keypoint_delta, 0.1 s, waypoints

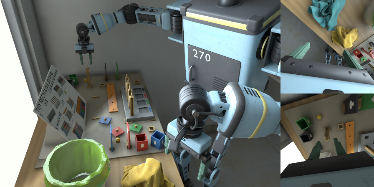R -340 579 1279, 0 100 0, 99 0 17, 42. L 129 503 424, 0 100 0, -65 0 76, 110. Base. Camera 771, 0 54 84, 100 -1 0

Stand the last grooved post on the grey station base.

R499510500501500500501499500 L500500500 B501500500
